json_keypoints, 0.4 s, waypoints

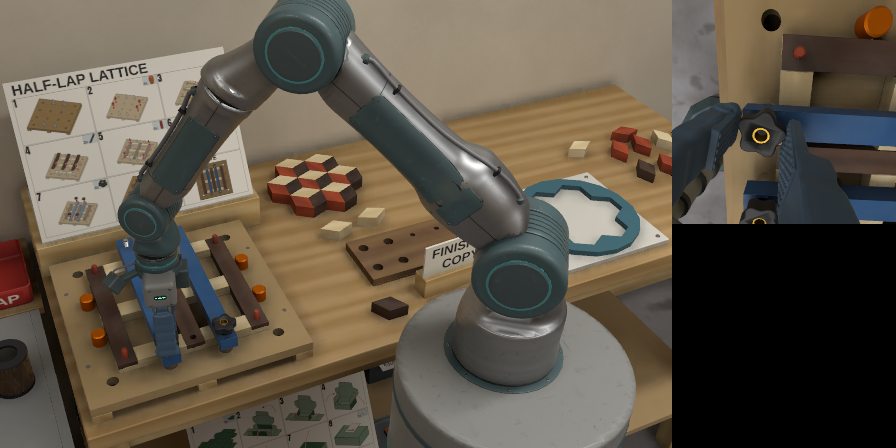R 357 426 96, 0 0 -100, 97 -22 0, 38. Base. Camera -655 604 1077, 72 -34 -60, -41 -91 2
{"arm": {"points": [356.5, 425.3, 216.0, 328.3, 432.2, 96.0, 384.9, 419.2, 96.0]}, "base": [0.0, 0.0, 0.000]}

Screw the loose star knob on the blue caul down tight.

{"arm": {"points": [357.7, 425.6, 216.6, 321.8, 433.3, 96.6, 393.7, 418.1, 96.6]}, "base": [0.0, 0.2, 0.000]}
